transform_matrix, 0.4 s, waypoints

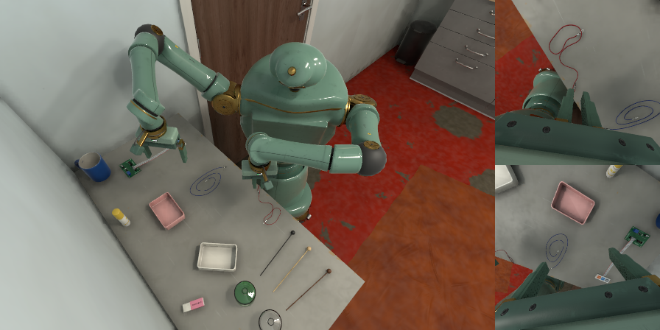R 423 -383 203, 0 0 -100, 0 -100 0, 110. L 411 -82 81, 0 1 -100, 19 -98 -1, 15. Camera 886 -51 876, -57 -8 -82, -15 99 0
right matrix: 1.000 0.000 -0.001 0.423 0.000 -1.000 0.000 -0.383 -0.001 0.000 -1.000 0.203; gripper: 0.110
left matrix: 0.983 0.185 -0.002 0.411 0.185 -0.983 0.005 -0.082 -0.001 -0.005 -1.000 0.081; gripper: 0.015

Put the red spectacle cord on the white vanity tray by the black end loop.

right matrix: 1.000 0.000 0.000 0.423 0.000 -1.000 0.000 -0.382 0.000 0.000 -1.000 0.203
left matrix: 0.979 0.202 0.001 0.424 0.202 -0.979 -0.003 -0.101 0.001 0.003 -1.000 0.014
